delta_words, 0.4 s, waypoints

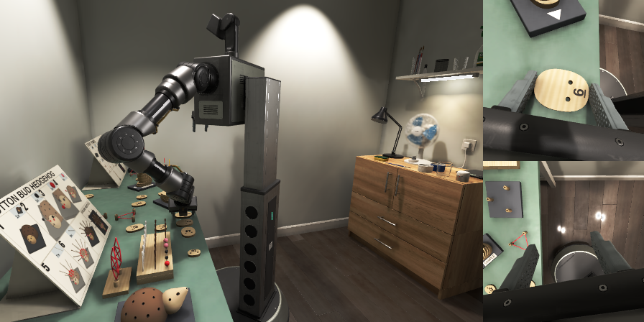R -268 159 1628, -13 97 22, 85 0 52, 72. L -248 465 1020, -16 70 69, 97 0 23, 71. Base. Camera 480, 0 22 98, 100 -2 0

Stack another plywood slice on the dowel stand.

R right 0 L left 33 up 103 away 25 cw 24 close 10 B500500500
